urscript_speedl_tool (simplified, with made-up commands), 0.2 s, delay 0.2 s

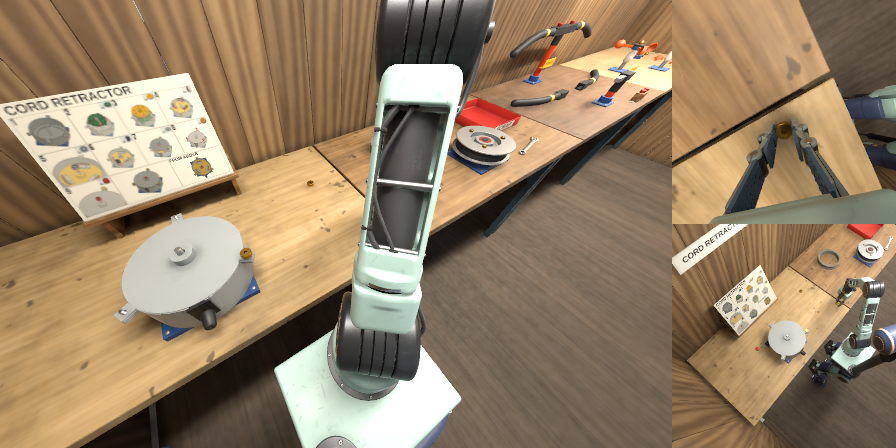R 163 588 498, 0 100 0, 30 0 -95, 25. Base. Camera 1461, 0 77 64, 100 0 0

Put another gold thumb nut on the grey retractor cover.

speedl(in_tool([-0.080, -0.012, -0.090, -0.02, 0.04, -0.48]), a=5)
rq_move(227)
set_base([0.000, 0.000, 0.00])
